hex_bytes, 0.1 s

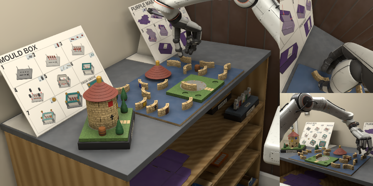R 169 648 1783, 0 100 0, 76 0 65, 31, tips 21 40 177, 34 92 178, 9 92 178, -14 57 94, -30 55 85. Base. Camera 708, -3 43 90, 100 6 0

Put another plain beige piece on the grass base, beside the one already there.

8017FF85B7FF7FD81CDCB800800800800800800800800800800800800800800800800800800
